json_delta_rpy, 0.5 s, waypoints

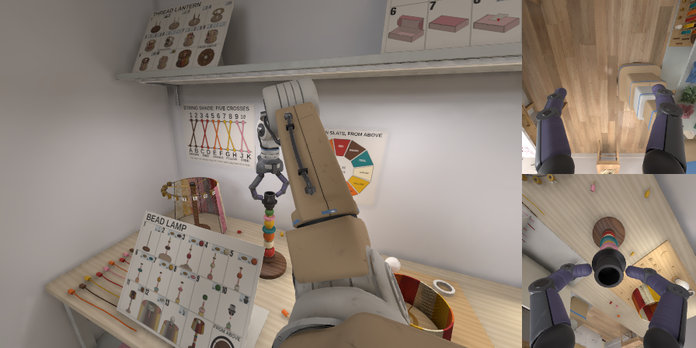R 261 -696 283, 0 0 -100, -74 -68 0, 45, tips 0 -31 130, 0 31 130. L 436 362 296, 0 0 -100, 0 -100 0, 126, tips 0 75 146, 0 -74 147. Base. Head -69 19. Camera 57 -89 594, 34 -88 -33, -93 -36 0

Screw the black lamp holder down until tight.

{"right": {"position": {"x": -0.7, "y": 0.0, "z": 0.2}, "rotation": {"roll": 0.2, "pitch": 0.0, "yaw": 0.0}, "grip": 0.21, "thumb": {"thumb_x": 0.0, "thumb_y": 8.9, "thumb_z": 0.0}, "index": {"index_x": 0.0, "index_y": -9.4, "index_z": 0.6}}, "left": {"position": {"x": -0.3, "y": 0.1, "z": 0.1}}, "head": {"pan": 0.0, "tilt": 0.2}}
